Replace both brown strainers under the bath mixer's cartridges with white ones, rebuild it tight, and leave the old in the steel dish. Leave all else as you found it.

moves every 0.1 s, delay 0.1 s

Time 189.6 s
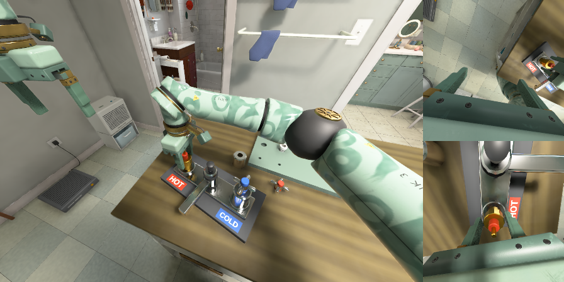C544 R479594324500600500462500407049e547544299 L416547322500600501600500491110e375514266

R500499500500500500460
R500499500500499500460
R500499501500499500461
hold
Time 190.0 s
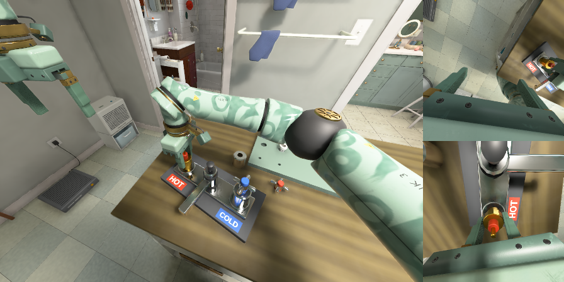C544 R479594324500600500462500407039e547544299 L416547322500600501600500491110e375514266

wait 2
R500499500500478500500
R500499500500455500500
R500499500500445500500
R501499501500445500500
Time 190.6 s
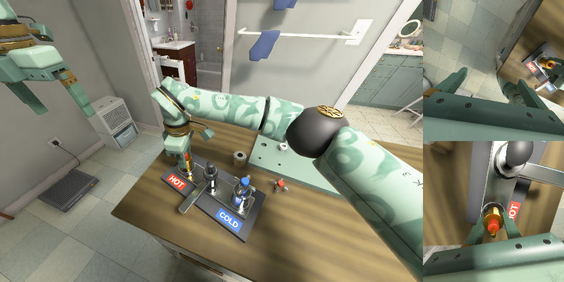C544 R479594324500600500493500400039e547542299 L416547322500600501600500491110e375514266

R501499501500444500500
R500499501499444500500
R500499501499445499500
R500499501499445499500
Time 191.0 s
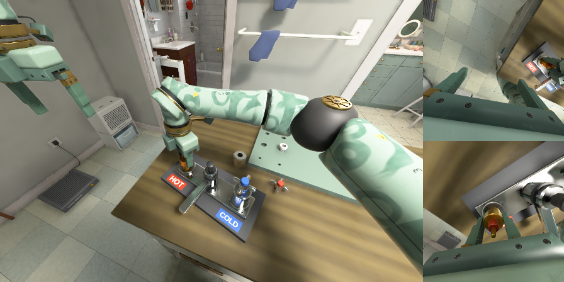C543 R479594324499600500568501426039e548538299 L416547322500600501600500491110e375514267

R501499501499445499500
R501499501500444499500
R501499501500444499500e497495500
R501499501500444499500
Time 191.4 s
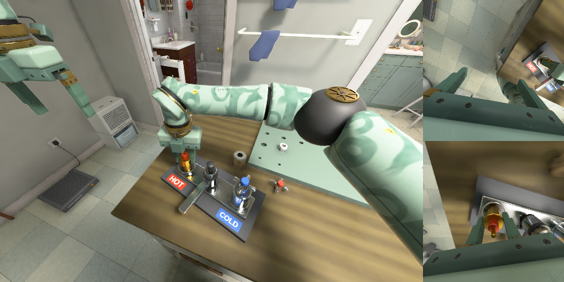C544 R479594324499600500600501498039e548534299 L416547322500600501600500491110e375514267

R500499501500445498500
R500499501500445498500
R501499501500444499500
R501499501500444499500
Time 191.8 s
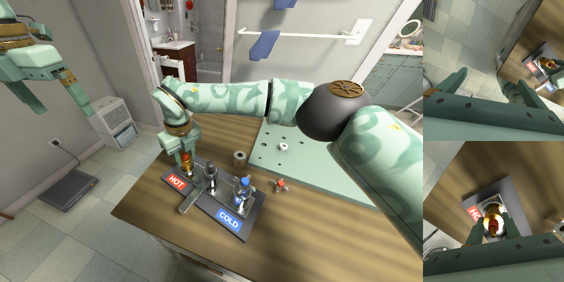C544 R479594323499600500570501572039e547532298 L416546322500600501600500491110e375514266

R501499501500444499500
R501499501500445499500
R501499501500445499500
R501499501500444499500
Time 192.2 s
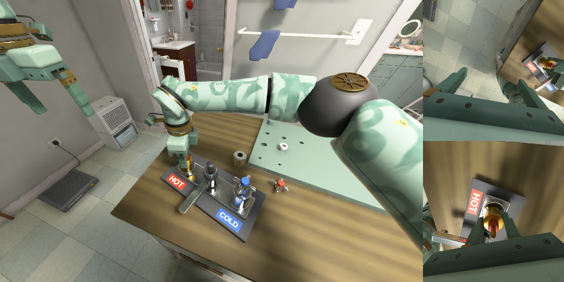C544 R479594323499600499496501600039e547529298 L416546322500600501600500491110e375514266

R501499501500444499500
R501499501500445499500
R501499501500445499500
R501499501500444499500
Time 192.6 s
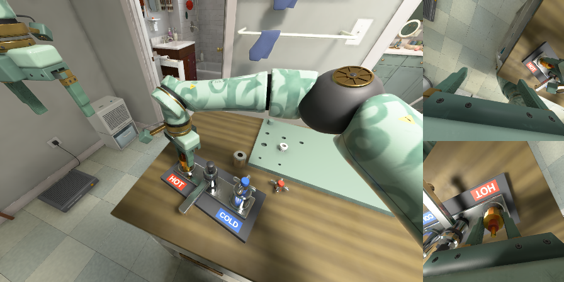C544 R479594323499600500424500565039e546527297 L416546322500600501600500491110e375514266

R501499501500444499500
R501499501500448499510
R501499501500467499500
hold
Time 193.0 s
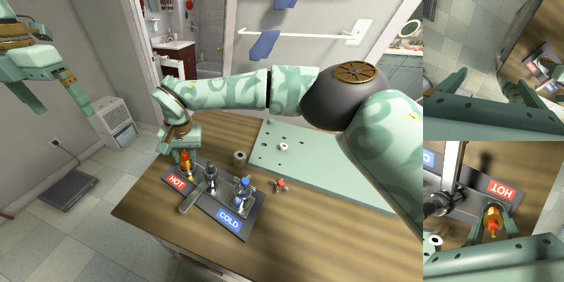C544 R479594324499600500400499491050e546525297 L416546322500600501600500491110e375514266

hold
R500499499500504500500
R500500499501521500500
R500500499501541500500
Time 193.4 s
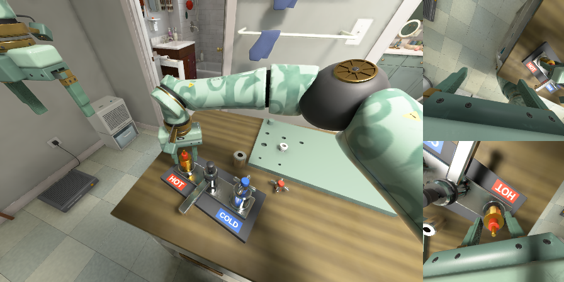C544 R479593324500600500402500483049e546525296 L416546322500600501600500491110e375514266

R500499499500551500500e502505501
R500499499500552500500
R500500500501552500500
R500500500501553500500
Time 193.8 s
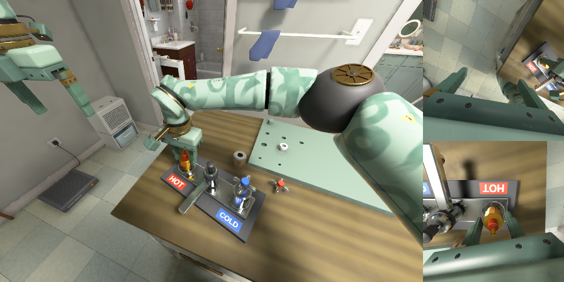C544 R479594323500600500412500547049e546527297 L416546322500600501600500491110e375514266

R500499500501553501500
R500499500501553501500
R501500499500553500500e501508502
R501500499500552500500
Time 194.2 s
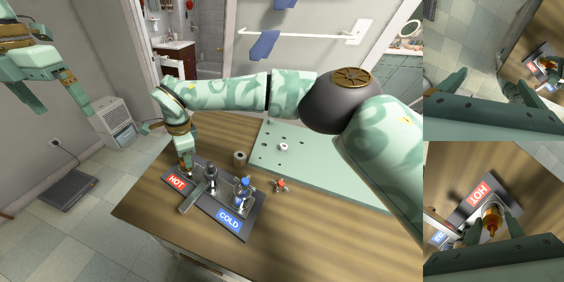C544 R479593324500600500470500595049e546528297 L416547322500600501600500491110e375514266

R500500499501552500500
R500500499501553500500
R500499500501553500500
R500499500501553500500
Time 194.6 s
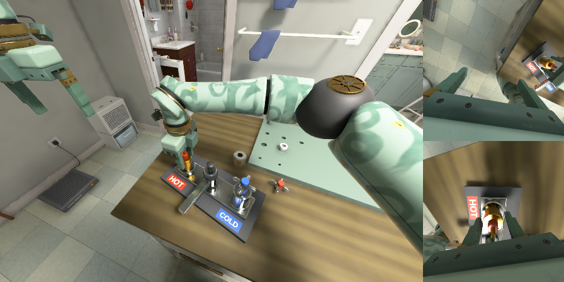C544 R479594323500600500545500589049e547531298 L416547322500600501600500491110e375514266

R500500499501553500500
R500500499501552501500
R500499500501552501500
R500499499500553500500e501509501
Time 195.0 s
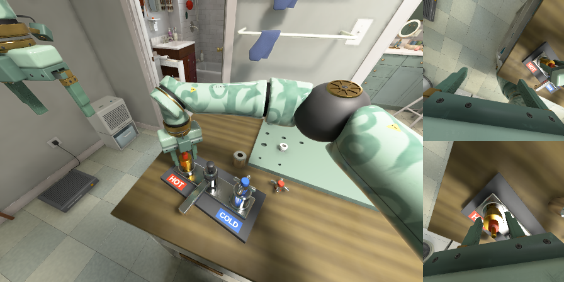C544 R479594324500600500595500532049e547532298 L416547322500600501600500491110e375514266

R500500499500553500500
R500500499501552500500
R500499500501552500500
R500500499500553500500
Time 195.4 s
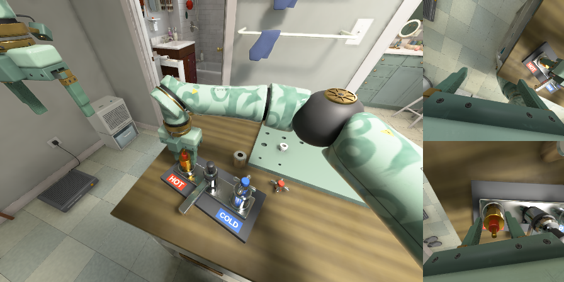C544 R479593324500600500590500457049e548536298 L416546322500600501600500491110e375514266

R500500499500553500500
R500499499501552500500
R500499499501552500500e500512500
R500500500501553500500
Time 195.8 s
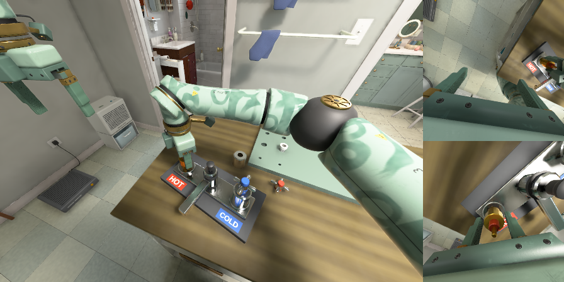C544 R479593323500600500535500406049e547538299 L416546322500600501600500491110e375514266

R500500500501553501500
R500500499501549501500
R500499499500531500500
hold
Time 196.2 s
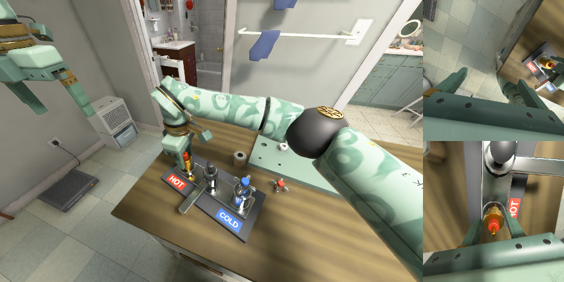C544 R479594324500600500461500408049e548544299 L416547322500600501600500491110e375514266

hold
R501500500500500500460
R501500500500500500460
R500500499500500500460
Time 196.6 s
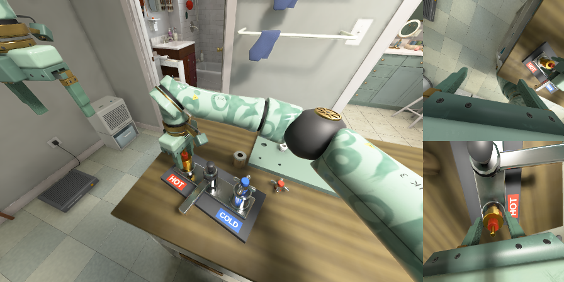C544 R479594324500600500452500413045e547544299 L416547322500600501600500491110e375514266

R500500500500500500490
R500500500500500500490
R500500500500500500490
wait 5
R500500500500478500500
R500500500500457500500
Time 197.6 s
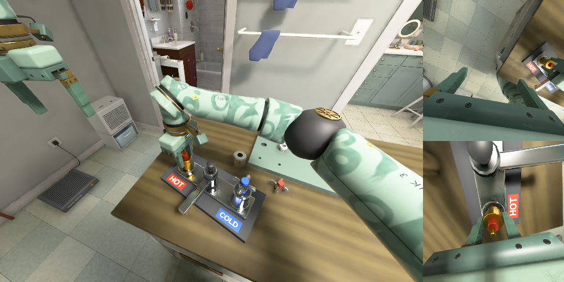C544 R479594324500600500454500411039e547544299 L416547322500600501600500491110e375514266

R501500500500448500500
R501500500499447500500
R501500500499447500500
R501500501499448499500
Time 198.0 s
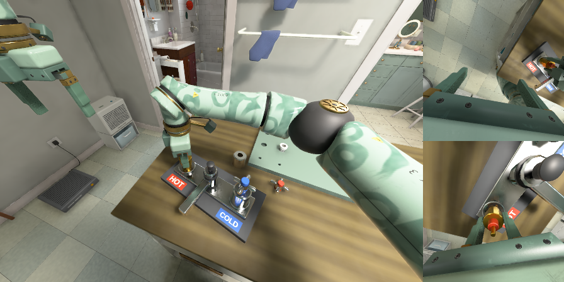C543 R479594324500600500528500404039e548540299 L416547322500600501600500491110e375514267

R501500501499448499500
R501500501499447499500
R501500501499447499500
R501500501499447499500
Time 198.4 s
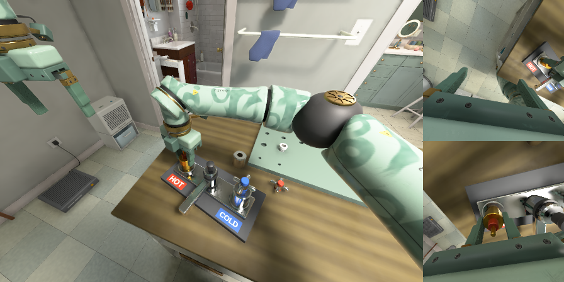C543 R479594323499600500587501451039e548536299 L416547322500600501600500491110e375514267

R501500501499447499500
R501500502500448499500
R501500502500448498500
R501500502500447498500e496496499
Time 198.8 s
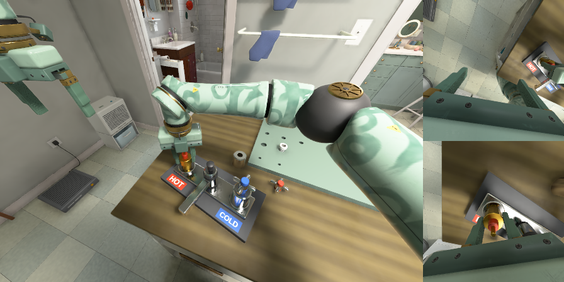C543 R479593323499600500597501525039e548533299 L416547322500600501600500491110e375514267

R500500502500447499500
R500500502500447499500
R500500502500447499500
R500500502501447499500
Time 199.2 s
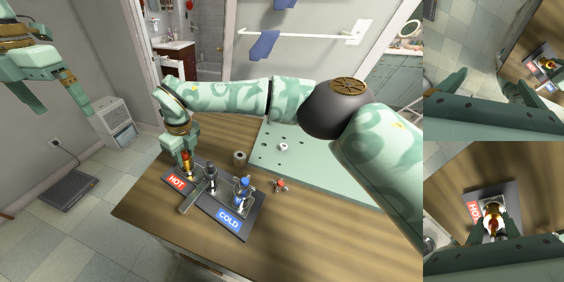C543 R479593323499600499552501586039e547531298 L416546322500600501600500491110e375514267

R500500501501447499500
R500500501500447499500
R500500501500447499500
R500500501501448499500
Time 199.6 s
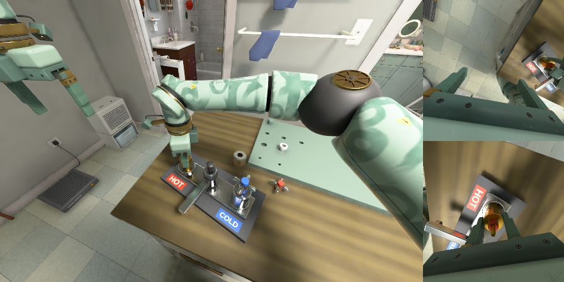C544 R479593323499600499477500597039e547529298 L416546322500600501600500491110e375514266

R500500501500448499500
R500500501500447499500
R500500501500447499500
R500500500500447499500
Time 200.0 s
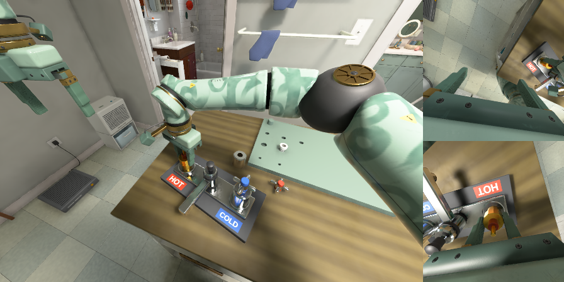C544 R479593324499600499416500554039e546527297 L416546322500600501600500491110e375514267

R500500500500447499500
R501500500500451499510
R501500500500469499500
R500499500500488500500
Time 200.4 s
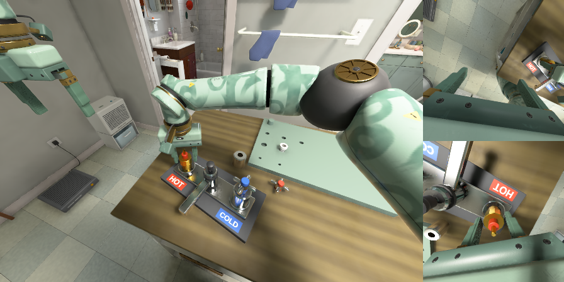C544 R479593324500600500401500485049e546525296 L416546322500600501600500491110e375514266

hold
R500499499500504500500
R500500499500522499500
R500500499501541500500
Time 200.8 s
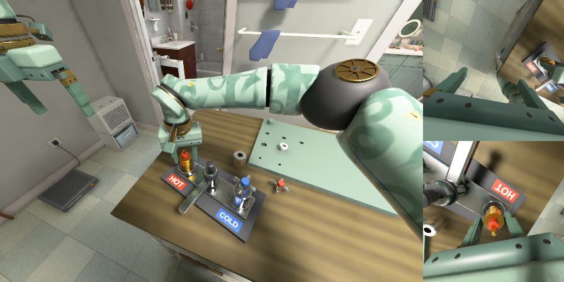C544 R479593324500600500401500486049e546525296 L416546322500600501600500491110e375514266

R500500499501550500500e502504501
R501499500501552500500
R501499500500553500500
R500499499500553501500
